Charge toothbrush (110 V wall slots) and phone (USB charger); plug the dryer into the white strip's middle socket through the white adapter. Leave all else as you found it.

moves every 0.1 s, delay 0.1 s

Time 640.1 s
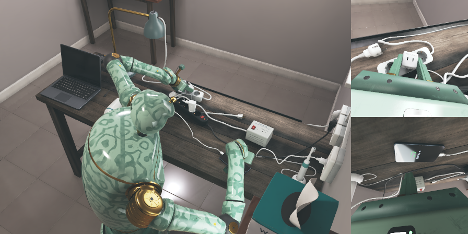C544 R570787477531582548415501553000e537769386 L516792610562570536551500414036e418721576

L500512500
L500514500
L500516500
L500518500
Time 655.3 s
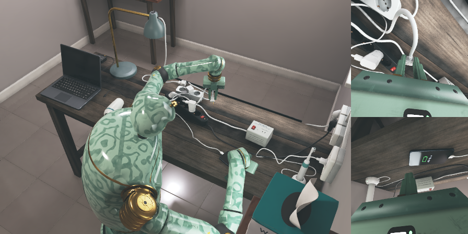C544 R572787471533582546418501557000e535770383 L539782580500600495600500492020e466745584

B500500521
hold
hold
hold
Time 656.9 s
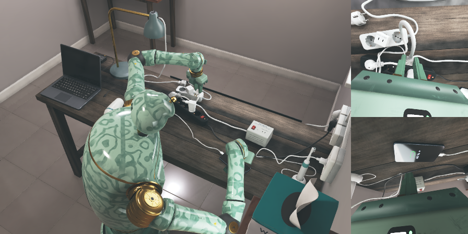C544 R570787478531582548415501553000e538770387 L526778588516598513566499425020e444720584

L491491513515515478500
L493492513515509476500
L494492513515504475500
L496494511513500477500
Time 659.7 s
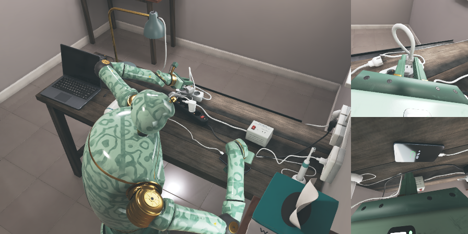C544 R570787478531582548415501553000e538770387 L516779609576547545551500414020e407727571

hold
hold
hold
L500501500
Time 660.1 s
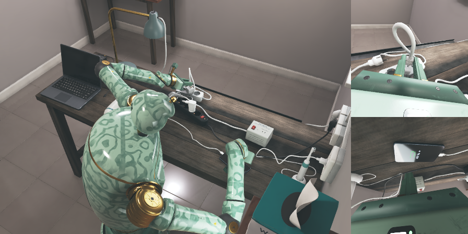C544 R570787478531582548415501553000e538770387 L516780609576547545552500414020e407728571

L500502501
L499503501
L499503500
L499504500500500501500
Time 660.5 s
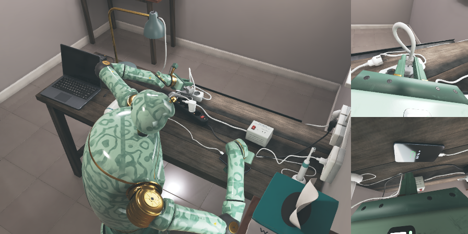C544 R570787478531582548415501553000e538770387 L516780609576546546551500414020e407729571

hold
L499503500
hold
hold
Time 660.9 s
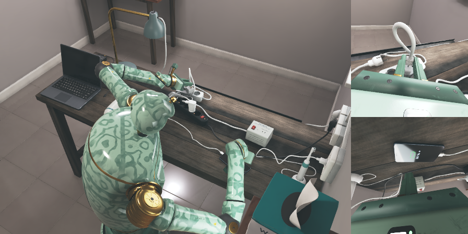C544 R570787478531582548415501553000e538770387 L516780609576546546551500414020e407729571

hold
L499502500
L499502501
hold
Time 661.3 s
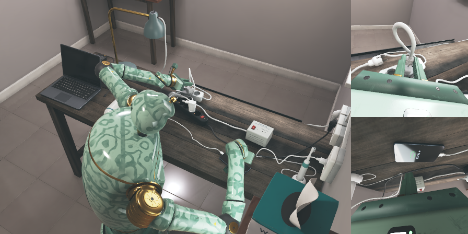C544 R570787478531582548415501553000e538770387 L516780609576547546551500414020e407729571

L498502502
hold
hold
L498502502
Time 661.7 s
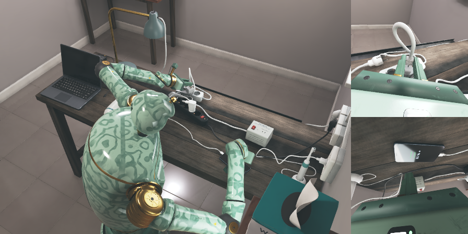C544 R570787478531582548415501553000e538770387 L516780609576547545551500414020e407728571

L498502503
L497502502
L497502500
L497502499
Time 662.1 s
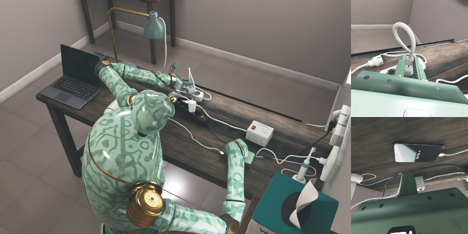C544 R570787478531582548415501553000e538770387 L515780610576547545551500414020e407729571

L497502498
L497502498499500502500
L498502499498500505500
L500503500497500506500
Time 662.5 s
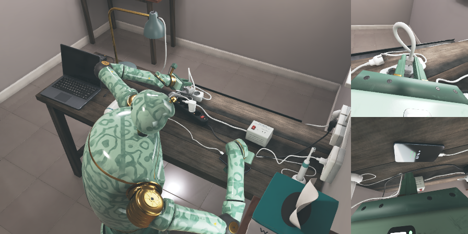C544 R570787478531582548415501553000e538770387 L515780609576547545551500414020e407727571

L500503501496499506500
L501503501496499506500
L501504501497500505500
L501504501498500504500
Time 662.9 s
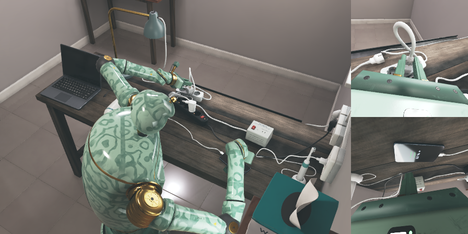C544 R570787478531582548415501553000e538770387 L515780610571555543552500415020e412720572

L501503501
hold
hold
L500501500
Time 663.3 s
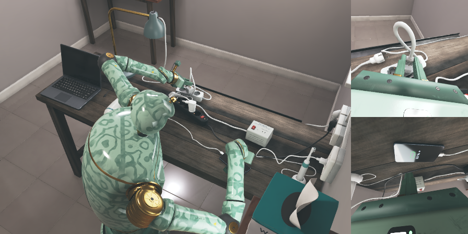C544 R570787478531582548415501553000e538770387 L516780610570557543552500414020e413718573

L500499500
L501497501
L501496501499500500500
L500497500
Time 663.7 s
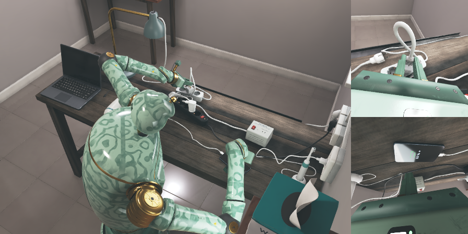C544 R570787478531582548415501553000e538770387 L516780610570558542552500414020e414717573

hold
hold
hold
hold
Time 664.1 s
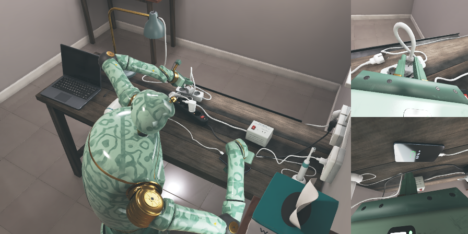C544 R570787478531582548415501553000e538770387 L516779610570558542552500414020e414716573

L498499499502500498500
L498499499504500495500
L498499499504500494500
L498499498504500494500
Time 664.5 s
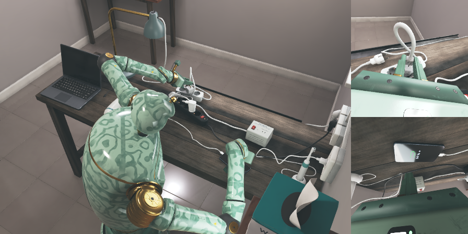C544 R570787478531582548415501553000e538770387 L516779610572554544552500414020e410721572

L498499498503500495500
L499500499502500497500
hold
hold
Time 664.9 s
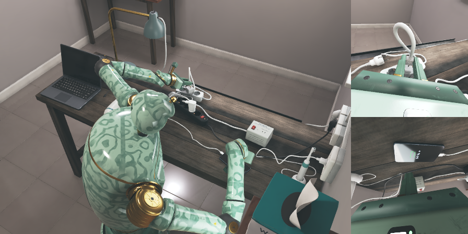C544 R570787478531582548415501553000e538770387 L515779609575548546552500414020e408726571

L499499499500500499500
hold
hold
L500500500
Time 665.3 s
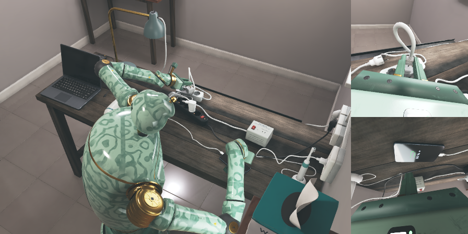C544 R570787478531582548415501553000e538770387 L515779609575547546552500414020e407727571

L500501500
L500502500
L500503500
L500503500
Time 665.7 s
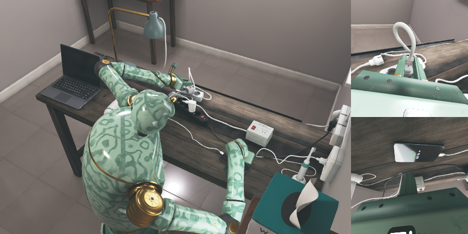C544 R570787478531582548415501553000e538770387 L515780609575547546552500414020e407727571

L500502500
L500503500
hold
L500502500
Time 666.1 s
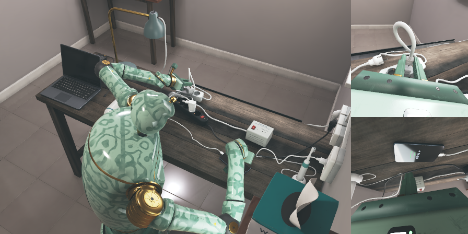C544 R570787478531582548415501553000e538770387 L515780609576547546552500414020e407728571

hold
hold
hold
L499502501
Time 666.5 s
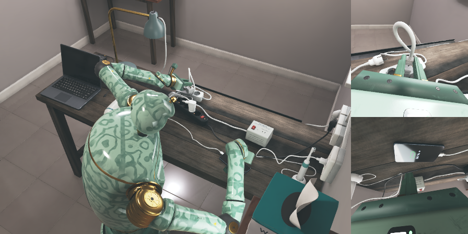C544 R570787478531582548415501553000e538770387 L515780609576547546552500414020e407728571

hold
hold
L499502502500500501500
hold
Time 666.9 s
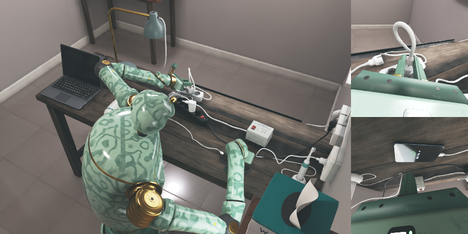C544 R570787478531582548415501553000e538770387 L515780609576547546552500414020e407728571

L498502503
hold
L498502503
L498501501
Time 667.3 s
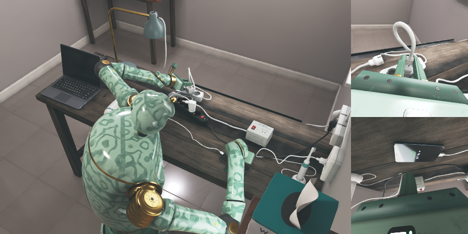C544 R570787478531582548415501553000e538770387 L515780609576547545551500414020e407727571

L497502500
L497501499
L497501498
L499501499499500503500
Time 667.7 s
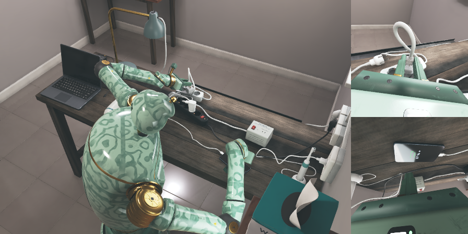C544 R570787478531582548415501553000e538770387 L514781609576547546552500414020e407727570

L500501500497500505500
L501501500497500505500
L501501500497500505500
L501501500497500504500
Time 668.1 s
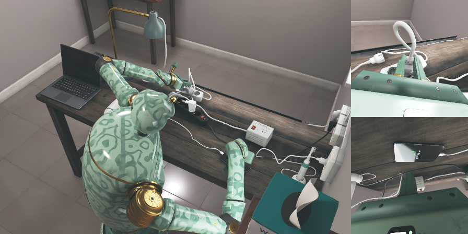C544 R570787478531582548415501553000e538770387 L515781609572553544552501414020e411721572

L501502501497500504500
L501502500
L501501500
hold
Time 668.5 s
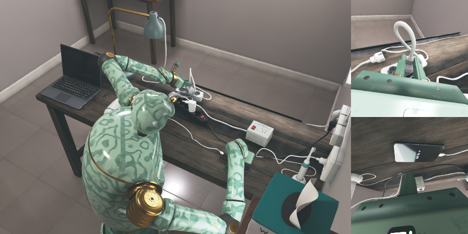C544 R570787478531582548415501553000e538770387 L515782610570557543552501414020e413718573

hold
hold
L500503500
L500507500
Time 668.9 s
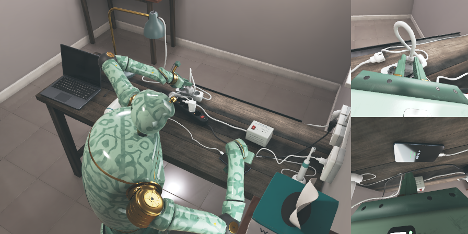C544 R570787478531582548415501553000e538770387 L515782610570558543552501414020e413718573

L500510500
L501510500
L500510500
L500512500
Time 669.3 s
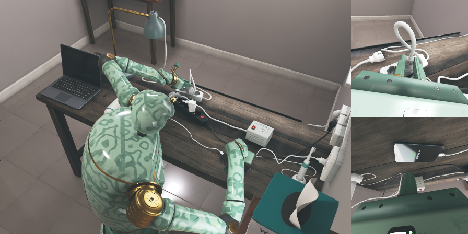C544 R570787478531582548415501553000e538770387 L515783610571556543552501414020e413720573

L500513500
L501510500
L500511500
hold
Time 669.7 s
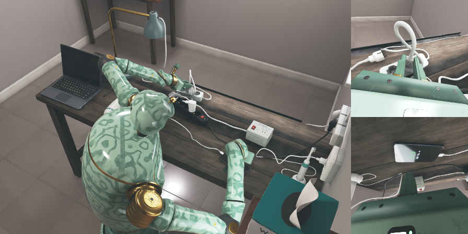C544 R570787478531582548415501553000e538770387 L515784610571556543552501414020e413721573

hold
L501512500
hold
hold
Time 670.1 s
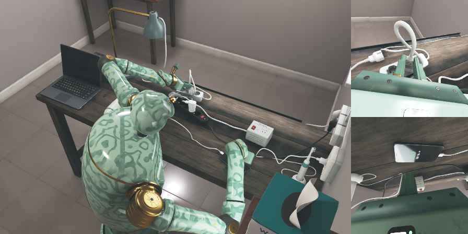C544 R570787478531582548415501553000e538770387 L515784610571555543552501414020e413722573

L501507500
L501504500498500502520
L501503500
hold
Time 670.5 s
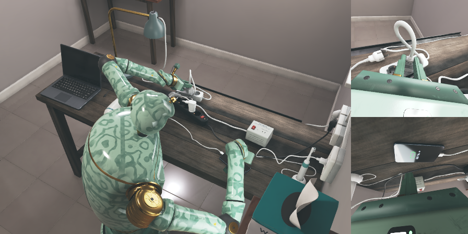C544 R570787478531582548415501553000e538770387 L515786610570557543552500414040e413721574

hold
hold
hold
R493495494 L493494496
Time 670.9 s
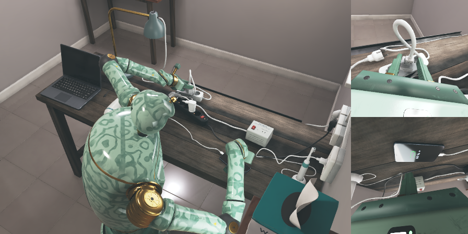C544 R570787478531582548415501553000e538770387 L515785610570557542552500414040e413720574

R486488489500500500514 L486488491
R480478485 L481480488
R478472486500500500533 L481474487
R479470490 L486469486500501501500
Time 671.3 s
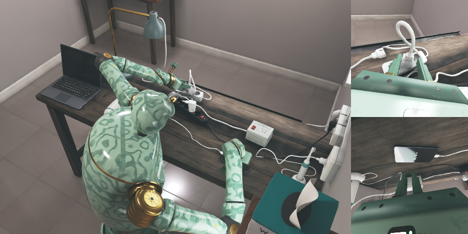C544 R564780474531582548415501553028e539765382 L510779606570557543552500415040e407713567

R481472494500500500507 L492465485e494466479
R487479497 L496467485
R492486498 L497473486
L498482489
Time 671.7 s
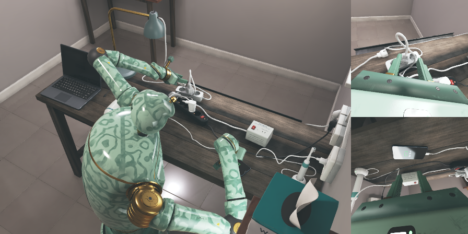C544 R557770471532582548415502553040e542758381 L506766600570558542551501414040e405699559

L499488493
L499494497
R499499500
hold
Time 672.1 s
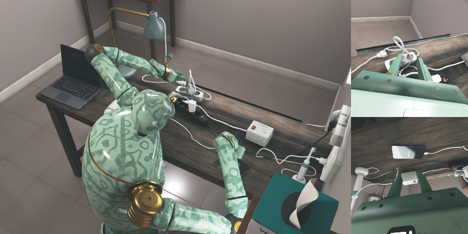C544 R557769471531582548415501553040e542758381 L506761598570558542551501414040e405696556

hold
R500500500
hold
hold
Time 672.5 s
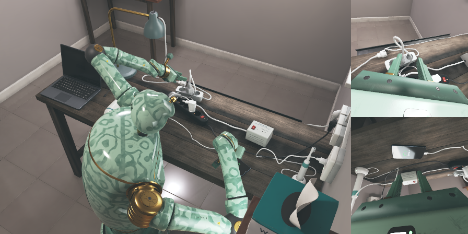C544 R557769471531582548415501553040e542758381 L505761598570558542551500414040e405696556

hold
hold
hold
hold
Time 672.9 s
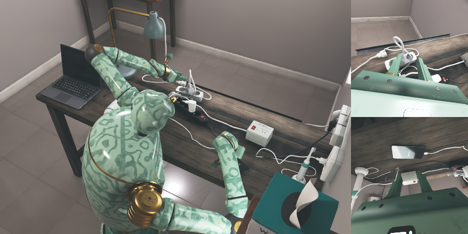C544 R557769471531582548415501553040e542758381 L505761598570558542551500414040e405696556

hold
hold
hold
hold
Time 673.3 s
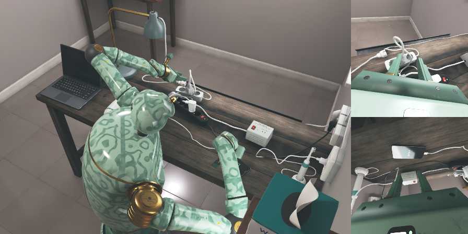C544 R557769471531582548415501553040e542758381 L505761598570558542551500414040e405696556

hold
hold
hold
hold
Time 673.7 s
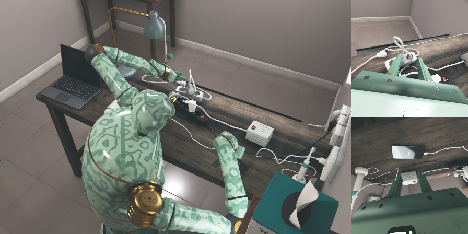C544 R557769471531582548415501553040e542758381 L506761598570558542551500414040e405696556

done
